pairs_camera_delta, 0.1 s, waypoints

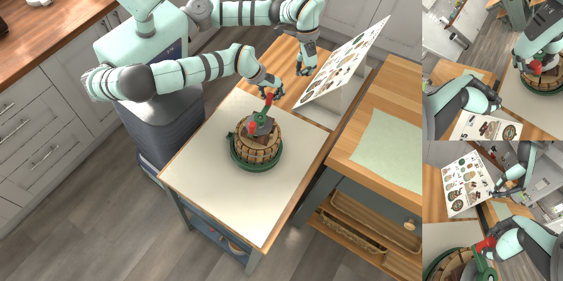R 190 -144 938, 7 51 86, 100 0 -8, 18, tips 13 24 104, 21 54 105, 5 55 105. L 286 -223 931, -7 30 95, -47 -85 24, 0, tips 13 -35 104, 20 -42 105, 5 -42 105. Base. Camera 1016, -6 -51 -86

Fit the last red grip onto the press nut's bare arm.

R: position x=+0 y=+1 z=+2 grip=-14 thumb thumb_x=+1 thumb_y=+11 thumb_z=-3 index index_x=-2 index_y=-5 index_z=-1 middle middle_x=+0 middle_y=-6 middle_z=-2 | L: position x=+0 y=+0 z=+0 thumb thumb_x=+0 thumb_y=-4 thumb_z=-1 index index_x=+0 index_y=+2 index_z=-1 middle middle_x=+0 middle_y=+2 middle_z=-1 | base forward=+0 left=+0 turn_left=+0.0
